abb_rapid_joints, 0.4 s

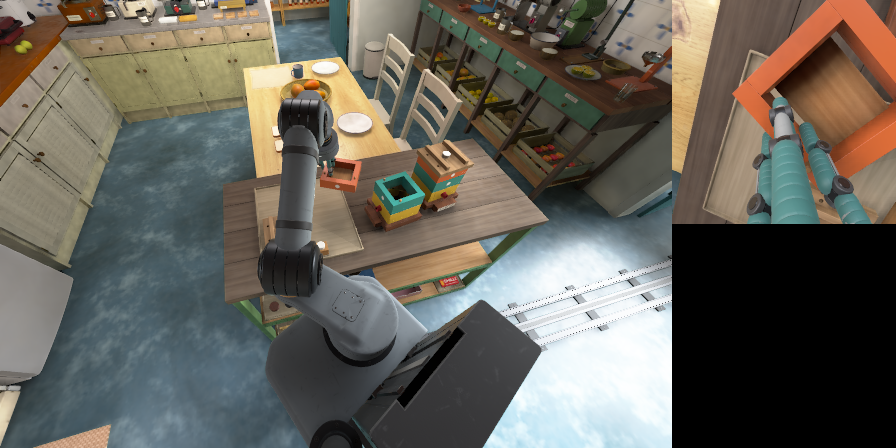R joints -18 63 53 75 -15 38 3, 591 -357 170, 20 -27 -94, -81 -59 0, 32. Torso joints 863. Base. Head -41 55. Camera -5 122 866, 43 -38 -82, -65 -76 0
MoveAbsJ [-17.8,63.0,53.3,74.5,-14.8,38.0,2.9], vmax, fine, tool0;
g_MoveTo 31.7;
Set_torso [862.5];
Set_base [0.0,0.0,0.0];
Set_head [-40.9,54.9];

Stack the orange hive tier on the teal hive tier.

MoveAbsJ [-14.3,64.2,49.1,71.4,-23.6,48.2,16.2], vmax, fine, tool0;
g_MoveTo 0.0;
Set_base [0.0,-0.1,0.0];
